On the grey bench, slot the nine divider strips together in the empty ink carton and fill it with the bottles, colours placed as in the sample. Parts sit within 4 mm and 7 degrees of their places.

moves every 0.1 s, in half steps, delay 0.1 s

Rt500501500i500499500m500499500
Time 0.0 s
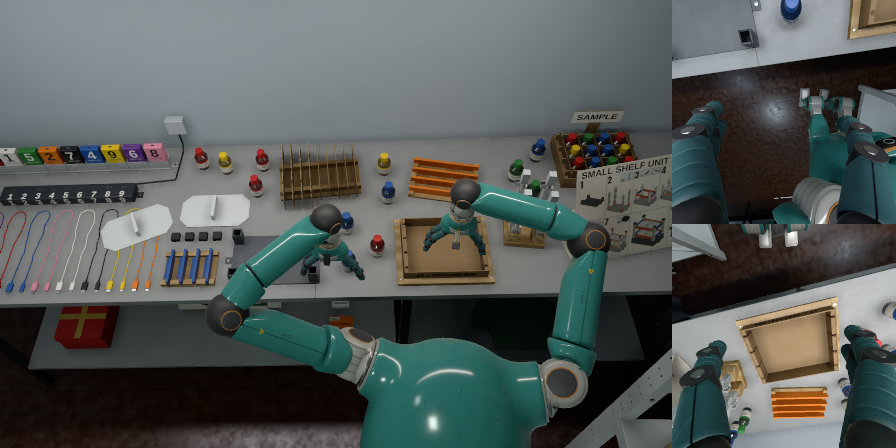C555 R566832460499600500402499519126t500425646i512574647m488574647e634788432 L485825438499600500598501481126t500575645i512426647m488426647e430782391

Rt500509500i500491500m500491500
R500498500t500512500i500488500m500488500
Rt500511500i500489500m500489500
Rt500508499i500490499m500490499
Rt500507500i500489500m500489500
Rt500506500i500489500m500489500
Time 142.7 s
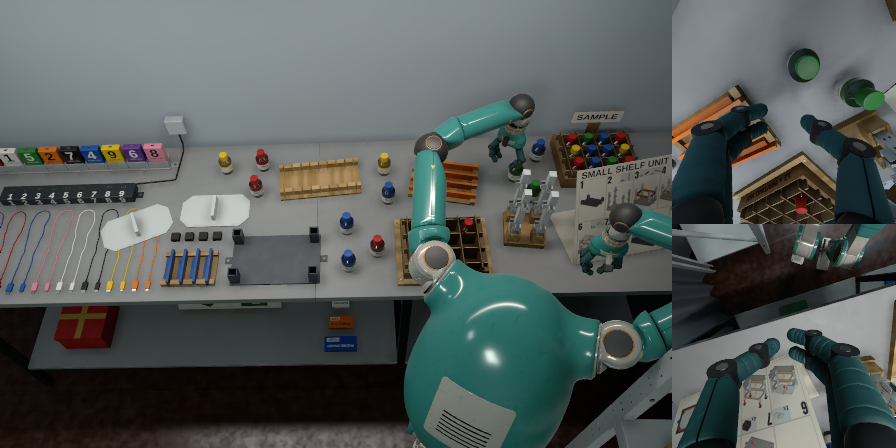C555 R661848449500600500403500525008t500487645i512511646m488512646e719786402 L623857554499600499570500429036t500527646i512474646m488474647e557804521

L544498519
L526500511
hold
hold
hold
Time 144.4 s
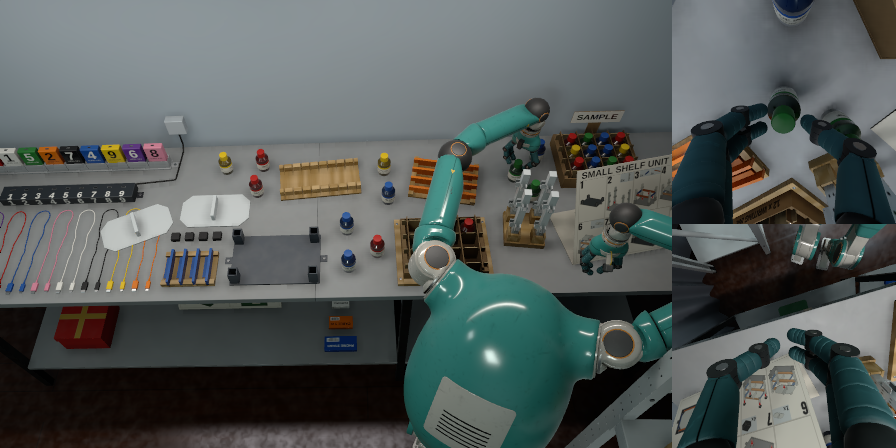C555 R661848449500600500403500525008t500487645i512511646m488512646e719786402 L634866558500600500570500429036t500527646i512474646m488474647e571810519

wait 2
Lt500494500i500505500m500506500
hold
Lt500494500
Lt500494500i500505500m500506500
Lt500494500i500505500m500506500
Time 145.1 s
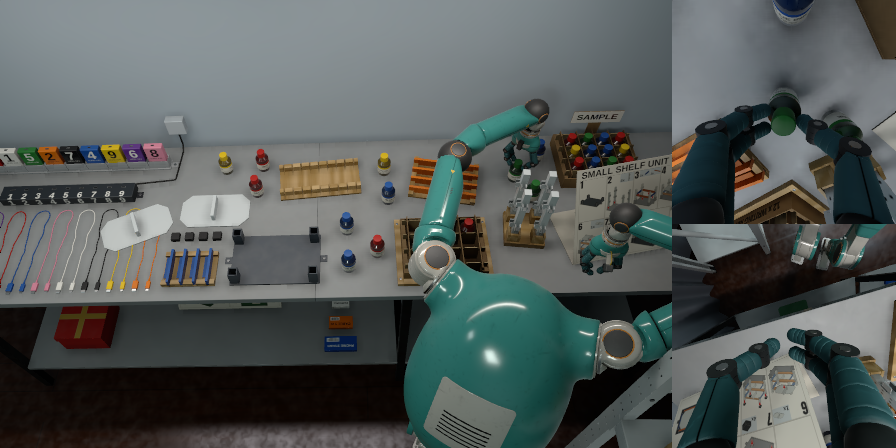C555 R661848449500600500403500525008t500487645i512511646m488512646e719786402 L634867558500600500570500429026t500522646i512478646m488479647e571810519

Lt500497500m500506500
Lt500501499i500501500m500506499
Lt500497499i500501500m500502499
Lt500491497i500504498m500504498
Lt500488497i500506498m500505498
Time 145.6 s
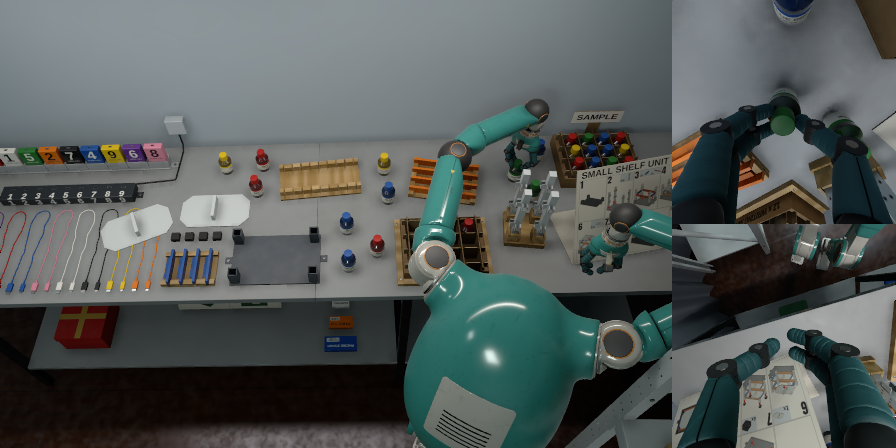C555 R661848449500600500403500525008t500487645i512511646m488512646e719786402 L634867558500600500570500429020t500520646i512481647m488484647e571810519

Lt500491497i500505498m500505498
Lt500492497i500506498m500506498
L500486500i500507498
L500464500t500492497m500507498
L498438498
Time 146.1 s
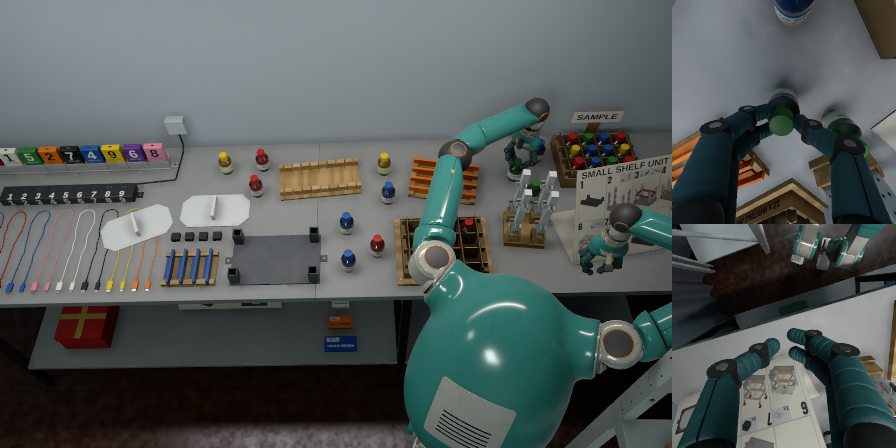C555 R661848449500600500403500525008t500487645i512511646m488512646e719786402 L634865558500600500570500429017t500517646i512481646m488484647e571810519

L496414494t500491497
L480408485t500490496i500508497m500508497
L459420469t500489496i500509497m500509497
L437442454
L424466442
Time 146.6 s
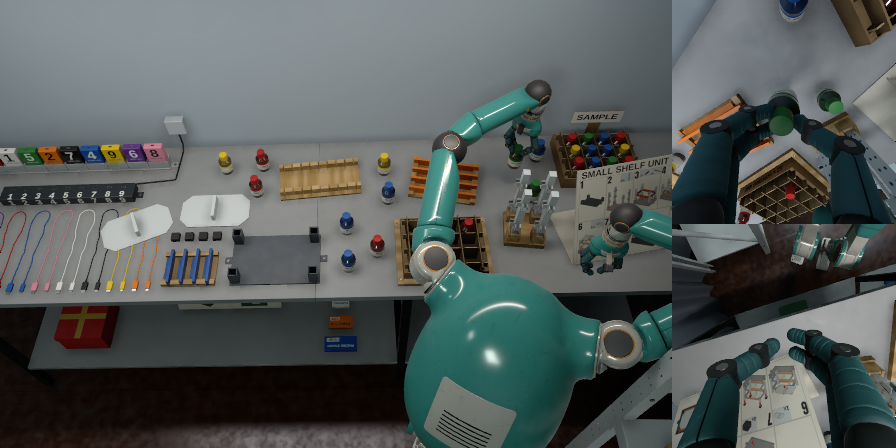C555 R661848449500600500403500525008t500487645i512511646m488512646e719786402 L628844553500600500570501429017t500517645i512482646m488484647e566800518

L418486438e390482501
L416496436498500498500e388484493
L416500436
L414500436
L414500436
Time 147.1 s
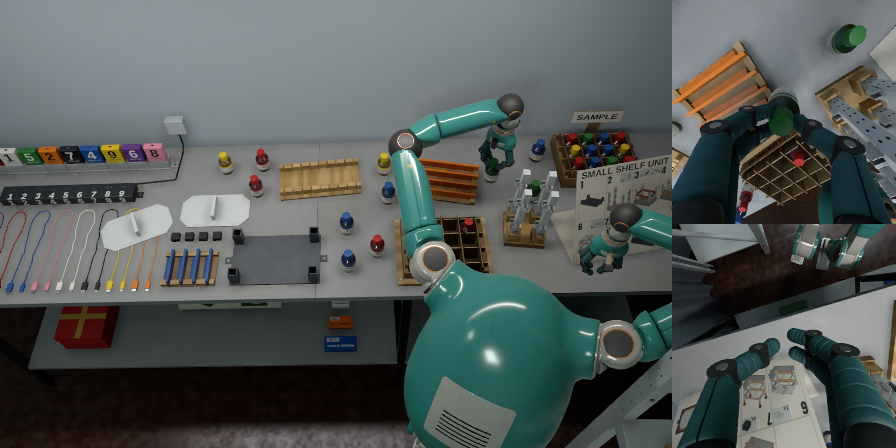C555 R661848449500600500403500525008t500487645i512511646m488512646e719786402 L605841535501600501570500429017t500517645i512482646m488484647e536795517

L416500436
L416500436
L416500434498502500500
L416500436
L414500436
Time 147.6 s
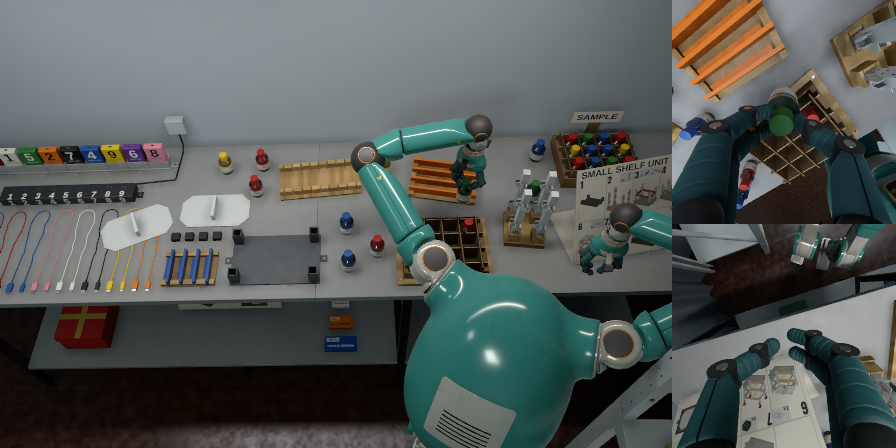C555 R661848449500600500403500525008t500487645i512511646m488512646e719786402 L581841517501600501570501428017t500517645i512482646m488484647e511796509

L418498438
L425500444
L441504456
L463508471
L480510483
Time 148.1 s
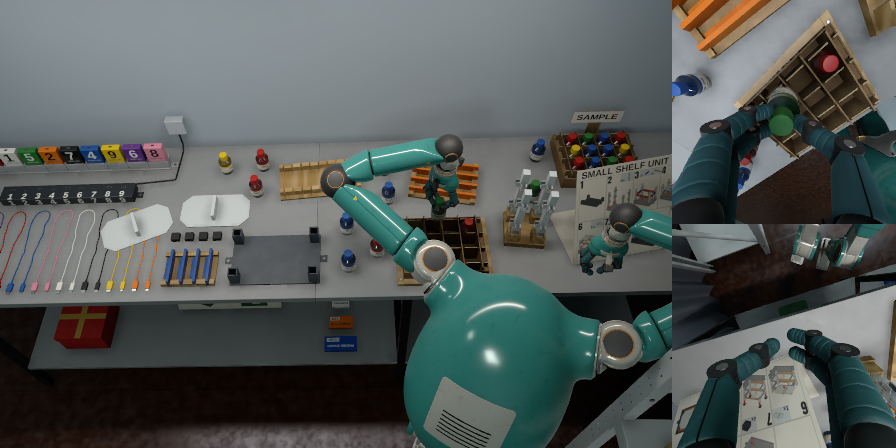C555 R661848449500600500403500525008t500487645i512511646m488512646e719786402 L561842503500600502570501428017t500517645i512482646m488484647e490800493

hold
hold
hold
hold
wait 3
L500516500498500502500
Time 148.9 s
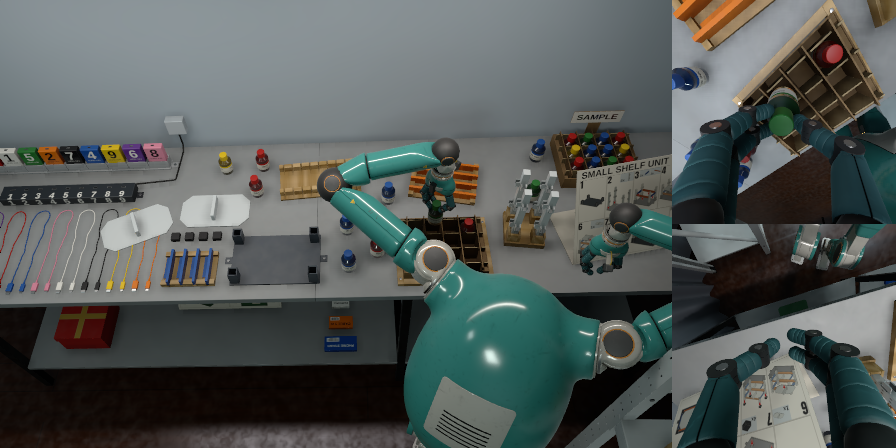C555 R661848449500600500403500525008t500487645i512511646m488512646e719786402 L560843501500600501570501428017t500517645i512482646m488484647e488801491

L500532500496500504500
L500532500
L500524500
L500520498
L500522500
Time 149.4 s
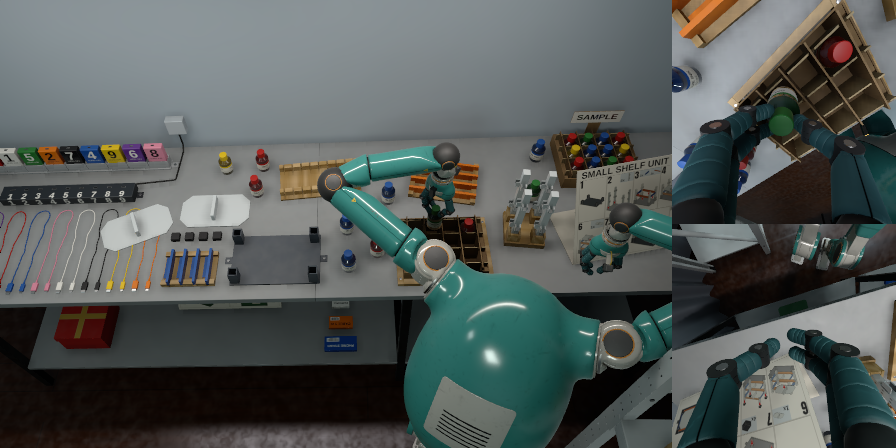C555 R661848449500600500403500525008t500487645i512511646m488512646e719786402 L560849501498600499570501428017t500517645i512482646m488484647e488801491

L500528500
L500534500
L500538500
L500538500
L500536500
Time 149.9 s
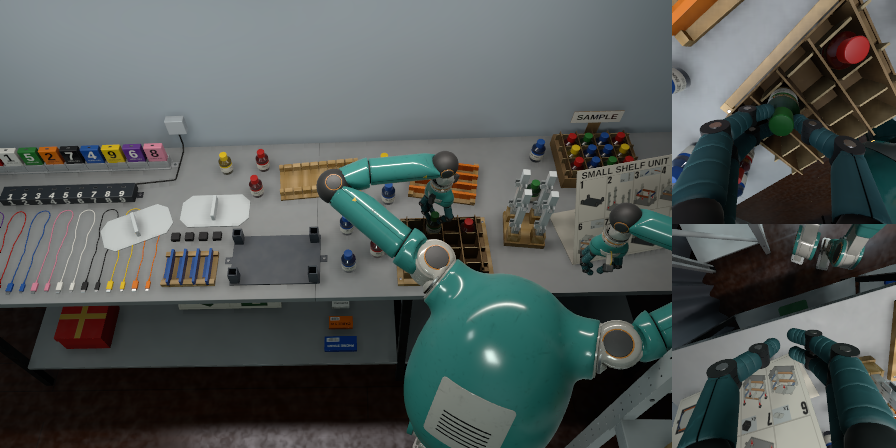C555 R661848449500600500403500525008t500487645i512511646m488512646e719786402 L560858501498600499570500428017t500517645i512482646m488484647e487802491

L498532500
L498524500
L500516500
L500510500
hold
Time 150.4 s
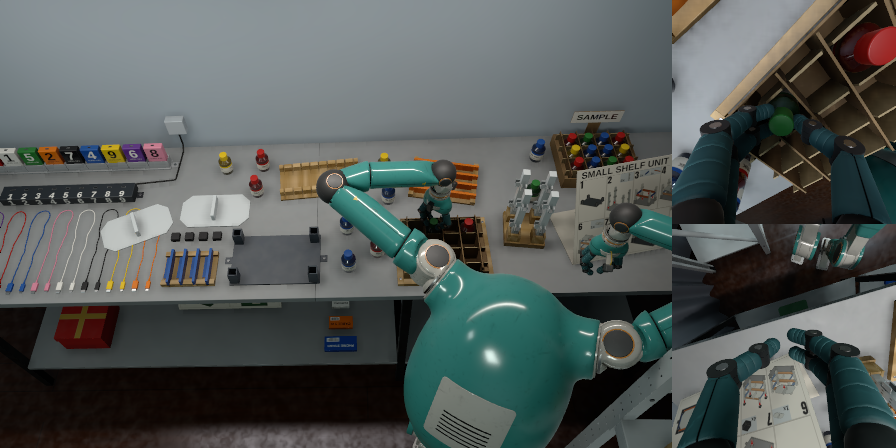C555 R661848449500600500403500525008t500487645i512511646m488512646e719786402 L560866501498600499570500428017t500517645i512482646m488484647e487802491

hold
L500500500
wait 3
Lt500494498i500505499m500505499
Lt500499500i500501500m500501500
Lt500501500i500499500m500499500
Lt500502500i500497500m500497500
Lt500503500i500496500m500496500
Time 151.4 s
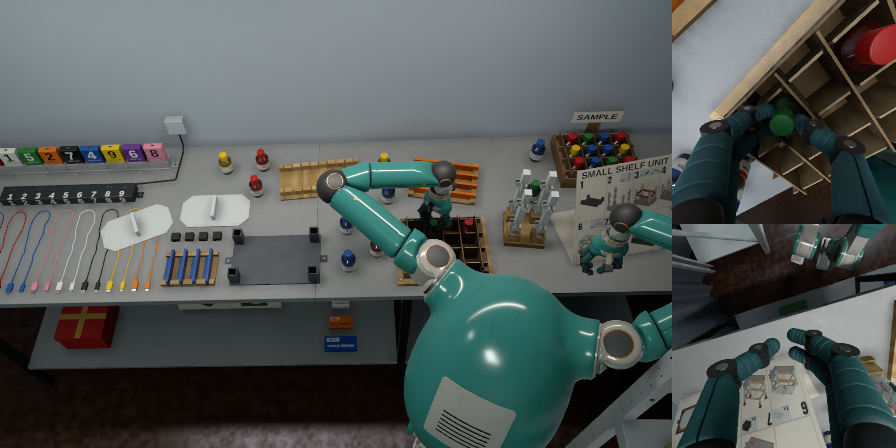C555 R661848449500600500403500525008t500487645i512511646m488512646e719786402 L560866501498600499570500428019t500518646i512481647m488483647e487802491

Lt500507500i500493500m500492500
Lt500509499i500492500m500492499
Lt500506499i500491500m500492499
Li500491500m500492500
Li500491501m500497500
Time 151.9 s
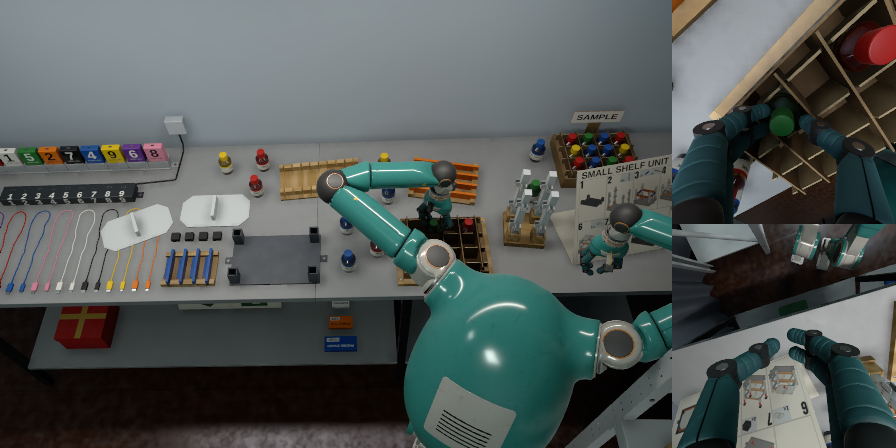C555 R661848449500600500403500525008t500487645i512511646m488512646e719786402 L560866501498600499570500428033t500526645i512476646m488476646e487802491

L502494502i500493501
L506476504t500501501m500501501
L518462514i500502501
L541462535500500502500i500506500
L565472554m500501500
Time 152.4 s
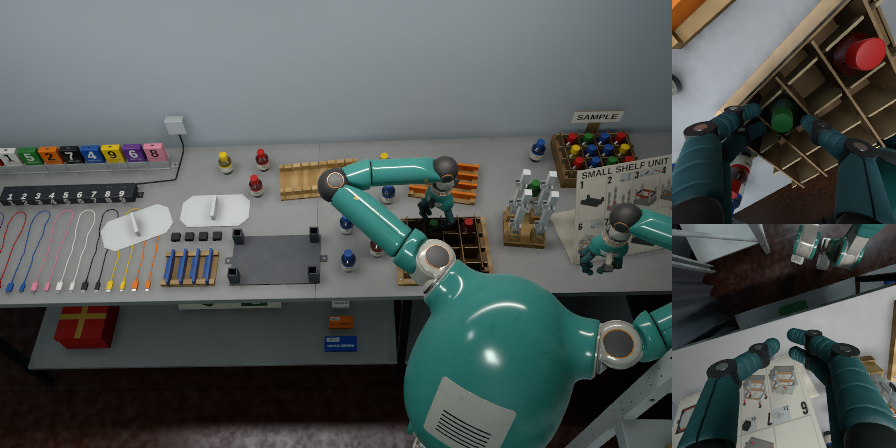C555 R661848449500600500403500525008t500487645i512511646m488512646e719786402 L562861503499600499570500428040t500528646i512467647m488473647e489802493

L576486562
L578496564i500502500
L576500566502500500500e579500552
L576502566
L578500566
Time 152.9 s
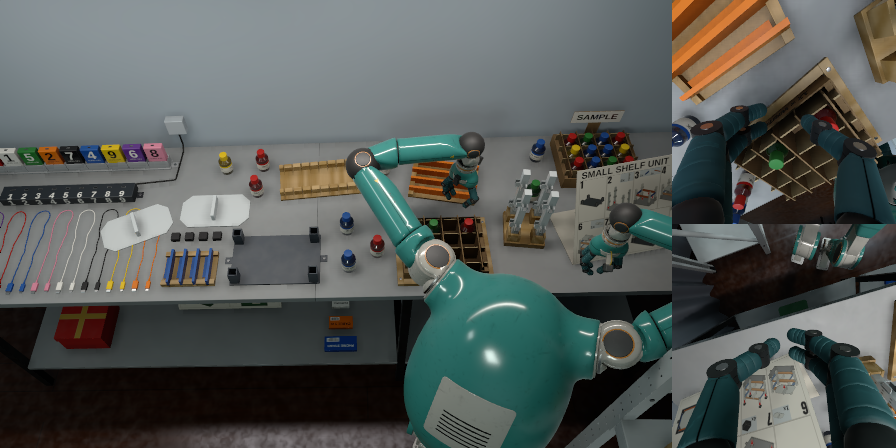C555 R661848449500600500403500525008t500487645i512511646m488512646e719786402 L581857519497600498570501428037t500528646i512473647m488474647e509802510

L578502566
L578500566502500500500
L576500564e585502522
L576500566
L578500566
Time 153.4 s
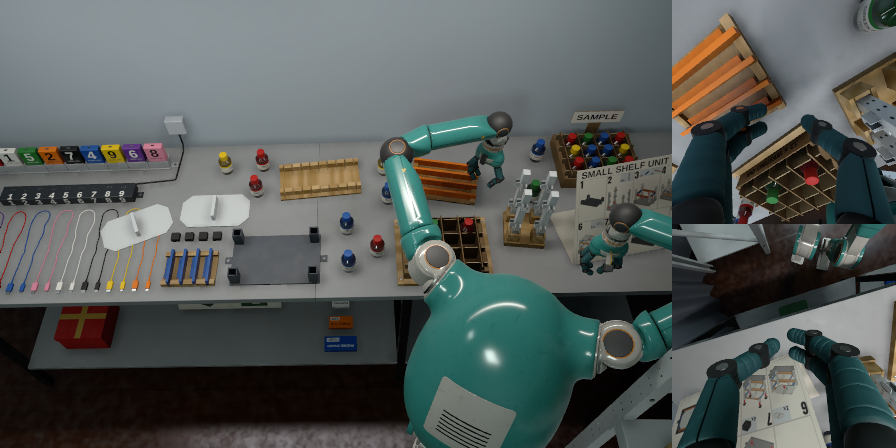C555 R661848449500600500403500525008t500487645i512511646m488512646e719786402 L603857538497600498570501428037t500528646i512474647m488474647e533804520

L578500566
L574500564
L568498558
L555498547504500500500
L539500535
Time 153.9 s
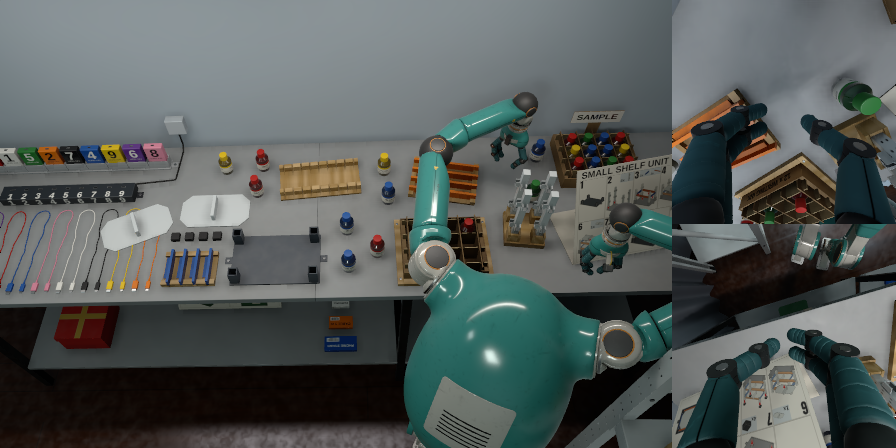C555 R661848449500600500403500525008t500487645i512511646m488512646e719786402 L624857555498600498570500428037t500528646i512474647m488474647e561807521

L523500523
hold
hold
hold
B502499499
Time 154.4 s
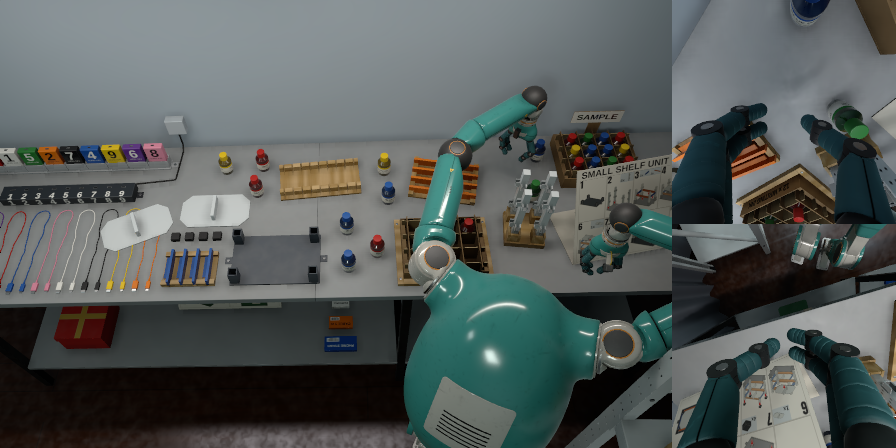C555 R661848449500600500403500525008t500487645i512511646m488512646e719786402 L630857561498600499570501428037t500528646i512474647m488474647e571808519

B510497497
L502500500 B517494495
B517494495
hold
hold
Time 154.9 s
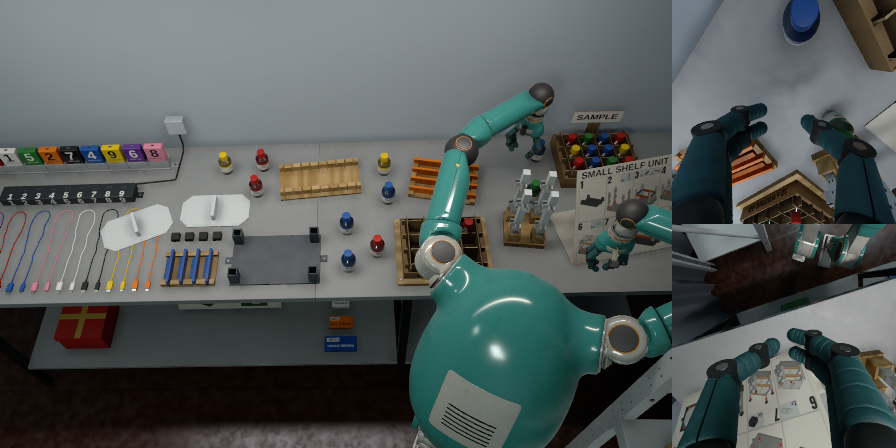C555 R667848452500600500404500526008t500487645i512511646m488512646e723786404 L637858564498600499569501427037t500528646i512474647m488474647e577808523

hold
hold
hold
hold
hold
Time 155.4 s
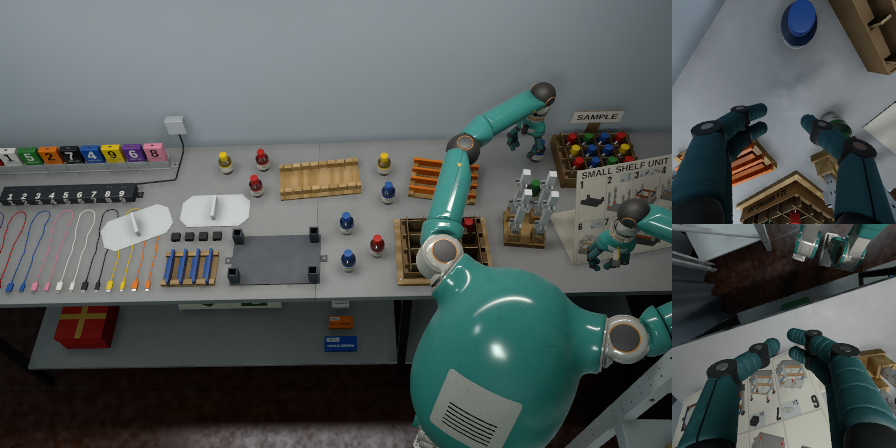C555 R667848452500600500404500527008t500487645i512511646m488512646e724786404 L637857564498600499569501427037t500528646i512474647m488474647e577808523

L514498512506500492500
L533498527514500486500
L541500533519500480500
L545498537523500477500
L545498539523500475500
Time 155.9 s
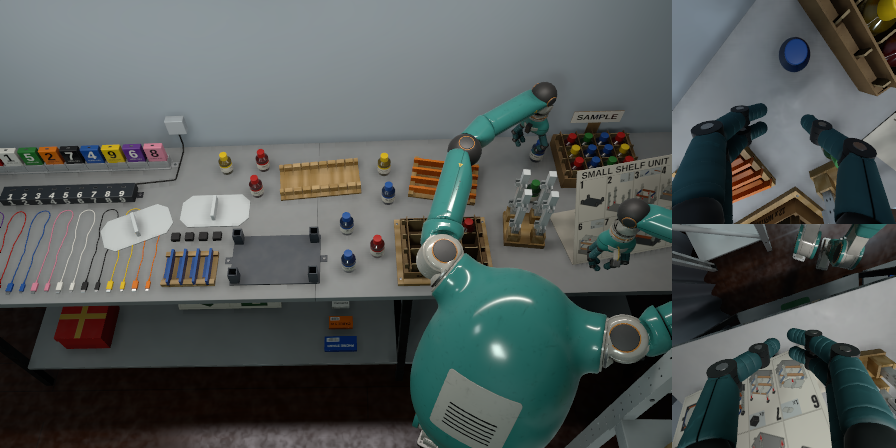C555 R666848452500600500404500526008t500487645i512511646m488512646e724786405 L643857569507599508569501428037t500528646i512474647m488474647e578808523

L545498537523500475500
L535500531519498480500
L525500521512500486500
L514500510
L504500504
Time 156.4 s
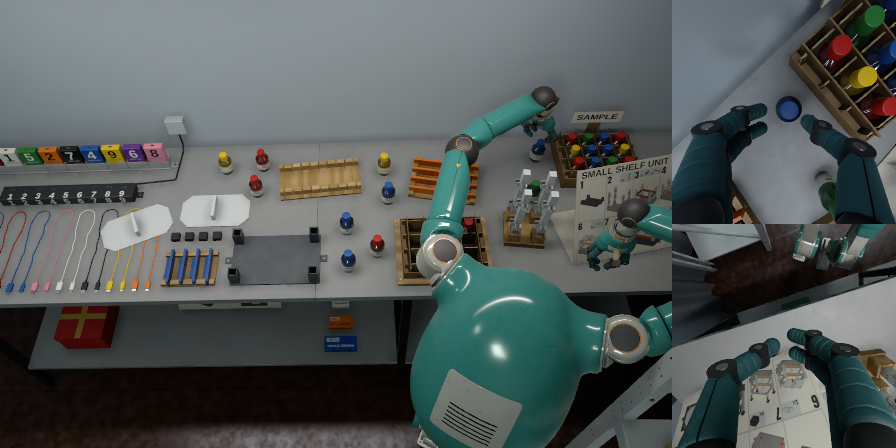C555 R666848452500600500404500526008t500487645i512511646m488512646e724786405 L654856578526593525570500428037t500528646i512474647m488474647e576810524

hold
hold
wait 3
L506510498
L512522496
L510532496
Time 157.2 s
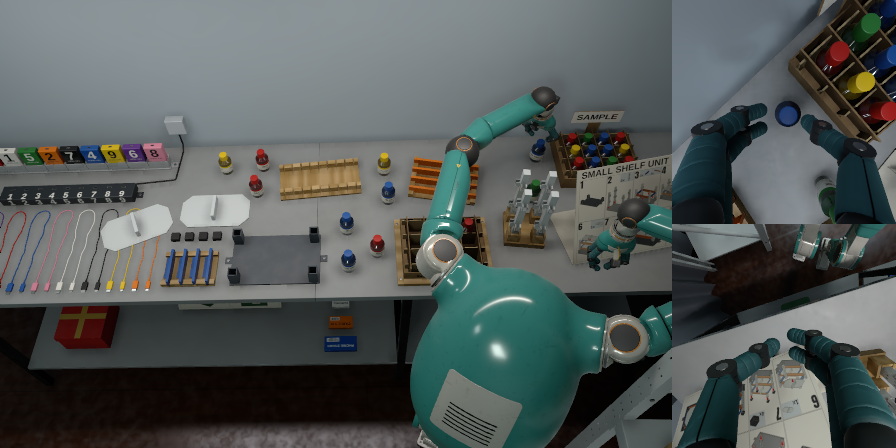C555 R666848452500600500404500526008t500487645i512511646m488512646e724786405 L655857579527593526569500428037t500528646i512474647m488474647e577811524

L504536498
L500534500
L500524500
L500512500
hold
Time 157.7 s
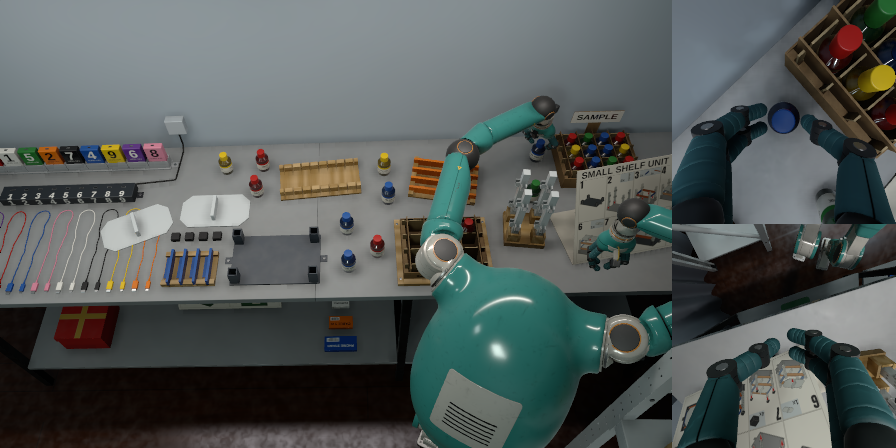C555 R666848452500600500404500526008t500487645i512511646m488512646e724786405 L657865578527593526570500428037t500528646i512474647m488474647e578815524

hold
L500500500
Lt500495500i500504500m500505500
Lt500494500i500505500
Lt500494500i500505500m500505500
Lt500494500i500505500m500505500
Lt500494500i500505500m500505500
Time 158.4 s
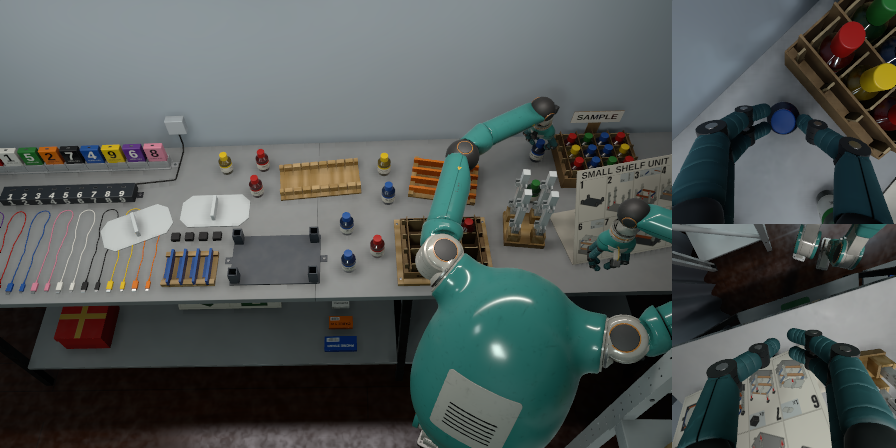C555 R666848452500600500404500526008t500487645i512511646m488512646e724786405 L657866578527593526570500428027t500522646i512478647m488478647e578815524

Lt500494500i500505500m500505500
Lt500500499i500505500m500505500
Lt500497498i500502499m500502499
Lt500493497i500504498m500505498
Lt500487495i500506497m500506497
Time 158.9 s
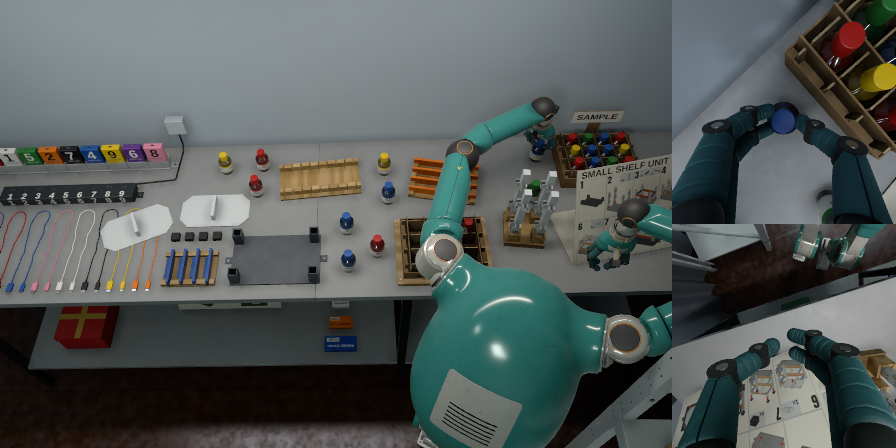C555 R666848452500600500404500526008t500487645i512511646m488512646e724786405 L656866578527593526570500428020t500519646i512482647m488483647e578815524

Lt500487495i500507497m500508497
Lt500488496i500508498
L500496500
L500478500
L500454500
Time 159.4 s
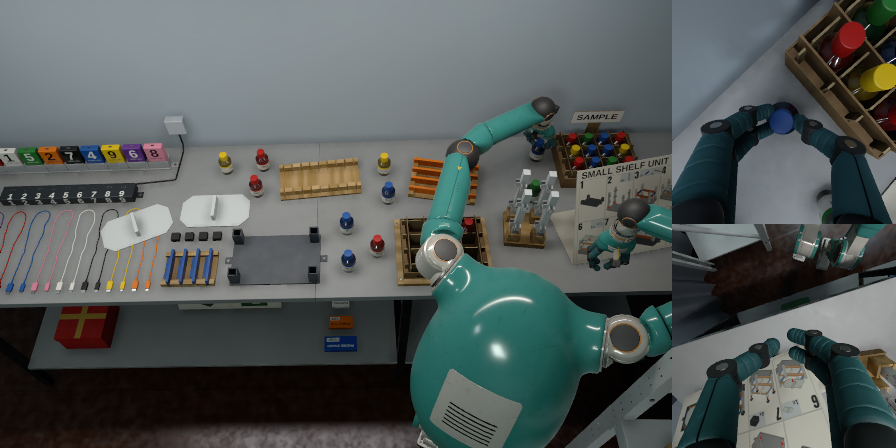C555 R666848452500600500404500526008t500487645i512511646m488512646e724786405 L656865578526593526570500428018t500517645i512482647m488482646e578815524

L498428496
L490412490
L471416475500504500500
L451432457500512500500
L437456444498524500500
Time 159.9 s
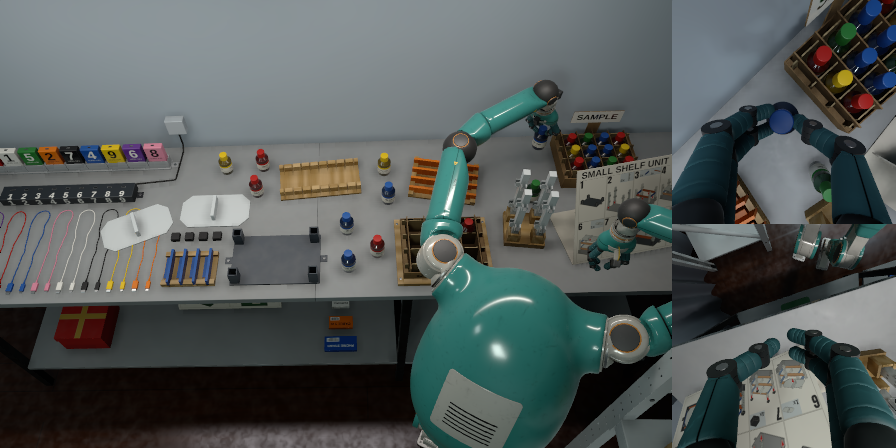C555 R667848452500600500404500526008t500487645i512511646m488512646e724786404 L652845574527593526568500426018t500517645i512482647m488482646e574806523

L432478440498532500500
L430494440498536500500
L432500440498536500500
L436502442498536500500e414496492
L439502444498536500500
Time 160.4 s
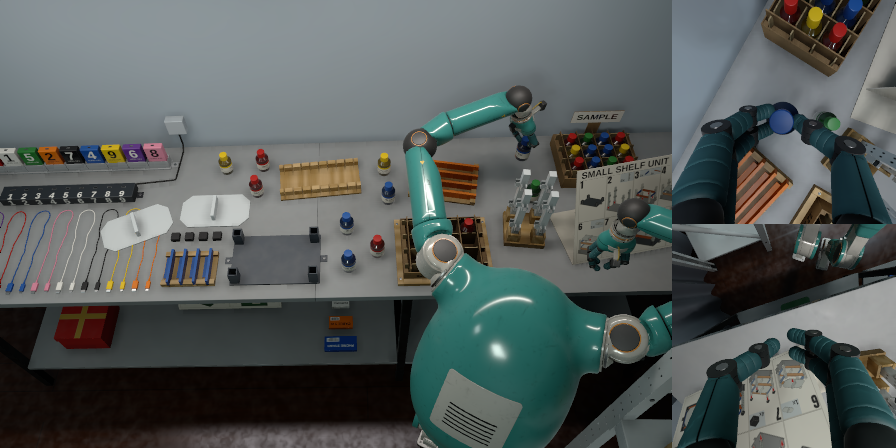C555 R666848452500600500404500526008t500487645i512511646m488512646e724786404 L633841558534593517542501409018t500517645i512482647m488482646e547803525

L441500446498536500500
L441500448498536502500
L441500450498536502500
L443500450498536500500
L443500450498536500500
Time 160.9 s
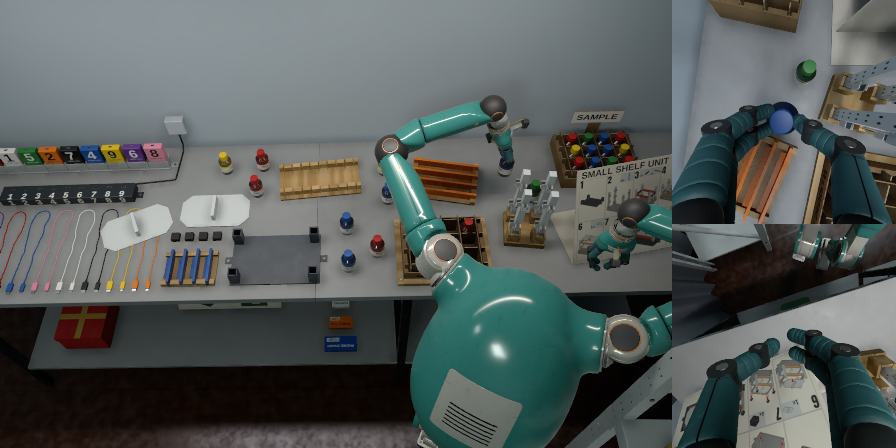C555 R666848452500600500404500526008t500487645i512511646m488512646e724786404 L617841543537593504509501400018t500517645i512482647m488482646e527804521

L443498448498536500500
L443498448498536500500
L443498450498536500500t500490496i500509496
L443500450498534500500
L441498448498534500500
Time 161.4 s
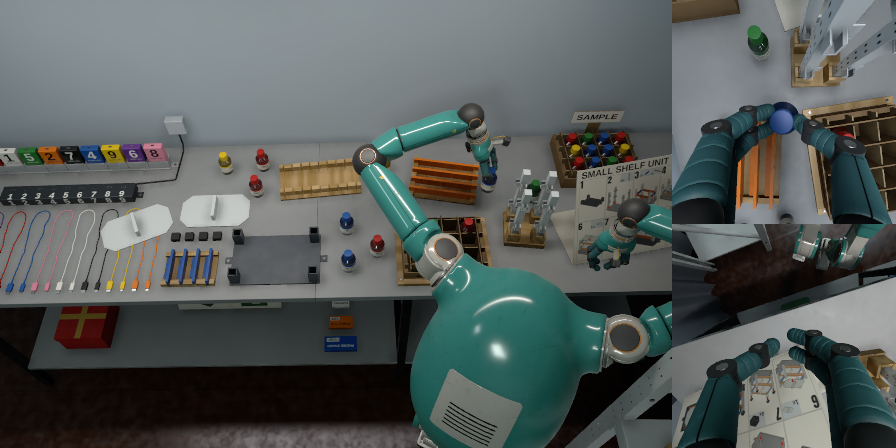C555 R666848452500600500404500526008t500487645i512511646m488512646e724786404 L601841528537593491475501403018t500517645i512482646m488482646e512804513

L441498448500536502500
L439498446500536502500
L437498444498536500500
L436498442498536500500
L436500442500532500500
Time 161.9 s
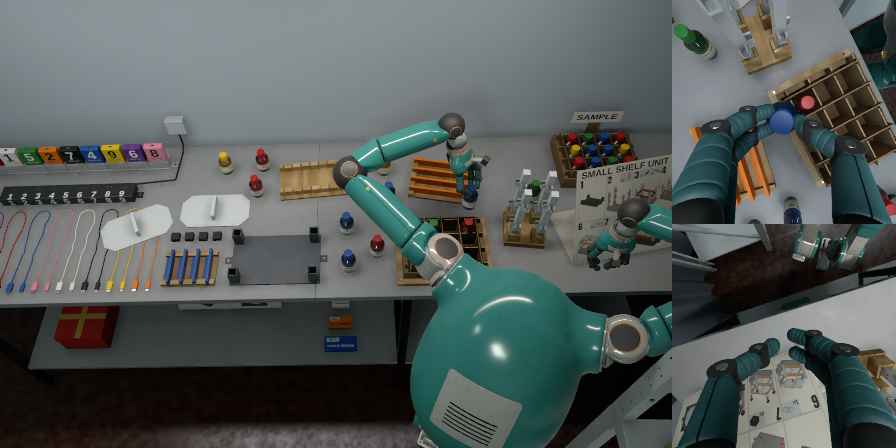C555 R666848452500600500404500526008t500487645i512511646m488512646e724786404 L584841512531593480444501417018t500517645i512482646m488482646e498802501

L441502448500528500500
L459508463498520500500e473504465
L477512477498514500500e483506480
L488506490
L496502498
